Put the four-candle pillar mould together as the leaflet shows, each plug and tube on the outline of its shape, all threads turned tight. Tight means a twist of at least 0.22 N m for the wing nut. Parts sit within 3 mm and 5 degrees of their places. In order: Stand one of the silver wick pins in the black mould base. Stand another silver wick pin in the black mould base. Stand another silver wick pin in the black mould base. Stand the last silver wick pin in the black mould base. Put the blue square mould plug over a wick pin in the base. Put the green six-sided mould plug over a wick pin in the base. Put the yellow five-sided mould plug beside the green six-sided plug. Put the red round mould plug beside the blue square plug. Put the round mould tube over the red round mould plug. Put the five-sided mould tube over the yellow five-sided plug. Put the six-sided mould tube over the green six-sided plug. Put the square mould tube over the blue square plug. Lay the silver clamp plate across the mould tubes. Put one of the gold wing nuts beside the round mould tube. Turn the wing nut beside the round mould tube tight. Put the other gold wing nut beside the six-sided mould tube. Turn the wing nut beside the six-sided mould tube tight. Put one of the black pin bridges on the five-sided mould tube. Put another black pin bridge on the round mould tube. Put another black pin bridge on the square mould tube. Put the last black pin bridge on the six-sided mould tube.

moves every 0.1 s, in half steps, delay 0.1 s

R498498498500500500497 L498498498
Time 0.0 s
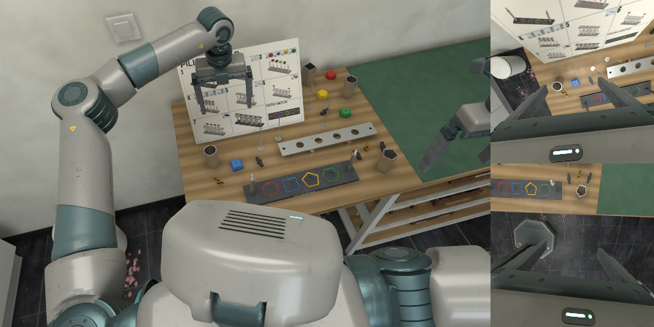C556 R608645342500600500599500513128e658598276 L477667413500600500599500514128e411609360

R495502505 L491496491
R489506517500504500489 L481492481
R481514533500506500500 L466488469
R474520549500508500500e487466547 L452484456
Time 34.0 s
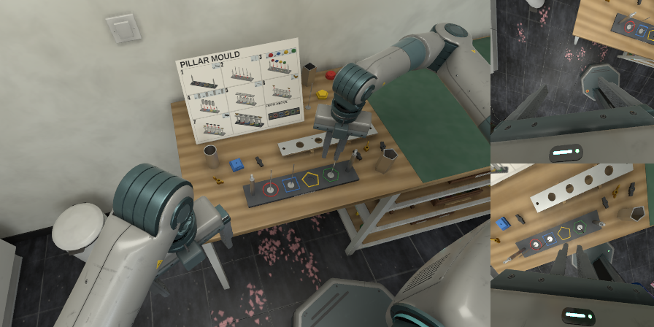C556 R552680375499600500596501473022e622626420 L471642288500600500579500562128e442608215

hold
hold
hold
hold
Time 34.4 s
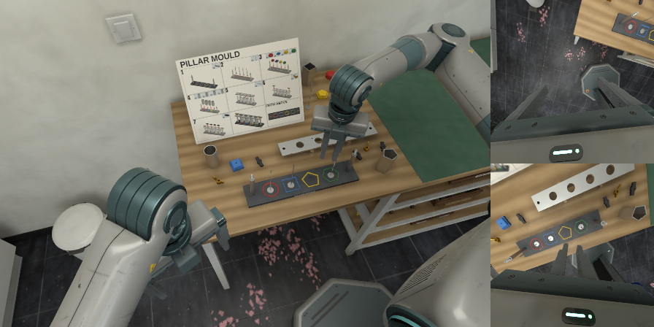C556 R551680374500600500596500473022e622626420 L469642287500600500579500562128e441608215

hold
hold
hold
R502500514
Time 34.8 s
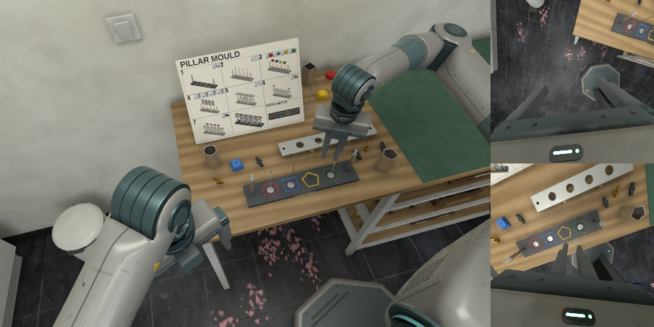C556 R551680374499600500596501473022e622626420 L470642287500600500579500562128e442608215

R503500533500498500500
R506500570500496500500
R505502602500494500500
R504502630500494500500
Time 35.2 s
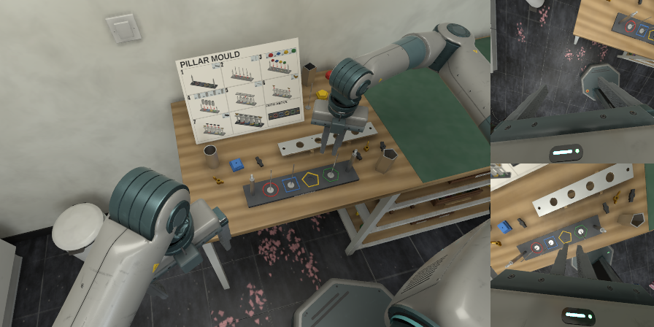C556 R551680381500600500597500474022e624627420 L469642287500600500579500562128e442608215

R504502646500494500500
R505502654502494500500
R504504656502492500503
R504504658502492500500
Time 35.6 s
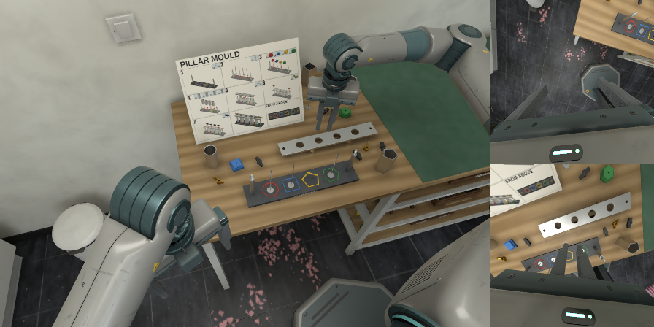C556 R551681408500600499598500478023e634628421 L470642287500600500579500562128e442608215

R504504658502492500500
R504504658502492500500
R504504658502492500500
R505504653502492500500
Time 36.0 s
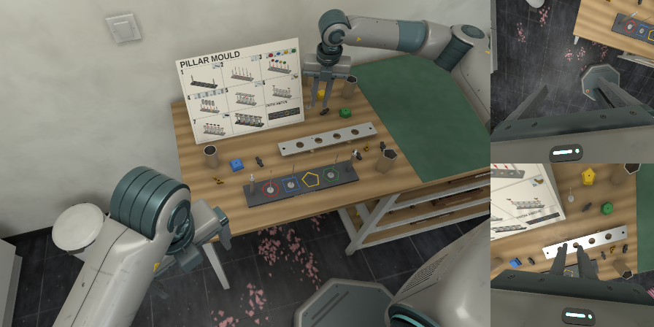C556 R551682434500600499599499483025e634629421 L470642287500600500579500562128e442608215

R504504644504494501500
R503508624504494501500
R503510602
R501512571504496501500
